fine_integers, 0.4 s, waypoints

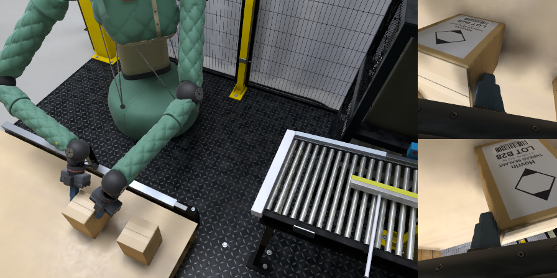R 644 -467 266, 54 -36 -76, 66 75 11, 0. L 744 -377 268, 1 -48 -88, 77 56 -30, 0. Camera 1376 -162 1377, -59 22 -77, 34 94 1
64414,-46687,26634,9094,22677,-1864,0,74362,-37728,26756,12058,25771,-6590,0

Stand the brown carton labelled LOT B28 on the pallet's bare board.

63240,-47707,29372,9078,22656,-1826,0,75270,-36690,29348,12131,25809,-6727,0
